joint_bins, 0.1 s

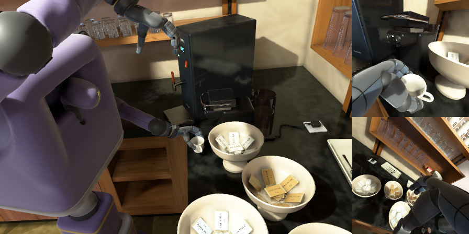R joints 119 1 -81 88 -98 99 -94, 408 70 1518, 0 0 -100, 100 0 0, 83, tips 17 -11 104, 26 92 107, 7 92 107. L joints -7 22 -19 93 -35 -51 131, 432 333 987, 65 -20 -73, -30 -95 0, 51, tips 16 -6 106, 26 -73 106, 7 -73 106. Torso joints 628. Camera 626 -542 1728, -25 80 -55, 97 23 -11

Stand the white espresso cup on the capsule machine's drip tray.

128 128 128 128 128 128 128 255 128 128 128 128 128 128 128 128 128 130 129 134 123 129 125 132 113 128 128 128 128 128 128 128 128 128 128
